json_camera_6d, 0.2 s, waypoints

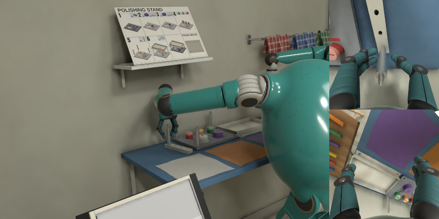R 587 -39 1758, 7 98 21, -39 22 -89, 126, tips 0 -75 146, 12 74 147, -12 74 147. L 17 131 1684, 5 96 26, -86 18 -49, 31, tips 0 25 145, 12 -23 146, -12 -24 146. Base. Camera 558, -7 -97 -21
{"right": {"position": [0.587, -0.039, 1.758], "rotation": [0.917, 0.017, -0.399, -0.393, 0.217, -0.893], "gripper": 0.126, "thumb": [0.000, -0.075, 0.146], "index": [0.012, 0.074, 0.147], "middle": [-0.012, 0.074, 0.147]}, "left": {"position": [0.017, 0.131, 1.684], "rotation": [0.515, 0.195, -0.835, -0.855, 0.178, -0.486], "gripper": 0.031, "thumb": [0.000, 0.025, 0.145], "index": [0.012, -0.023, 0.146], "middle": [-0.012, -0.024, 0.146]}, "base": [0.000, 0.000, 0.000]}

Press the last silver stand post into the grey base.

{"right": {"position": [0.586, -0.039, 1.758], "rotation": [0.917, 0.017, -0.399, -0.393, 0.217, -0.893], "gripper": 0.126, "thumb": [0.000, -0.075, 0.146], "index": [0.012, 0.074, 0.147], "middle": [-0.012, 0.074, 0.147]}, "left": {"position": [0.017, 0.131, 1.684], "rotation": [0.515, 0.194, -0.835, -0.855, 0.178, -0.486], "gripper": 0.024, "thumb": [0.000, 0.021, 0.145], "index": [0.012, -0.018, 0.146], "middle": [-0.012, -0.020, 0.146]}, "base": [0.000, 0.000, 0.000]}
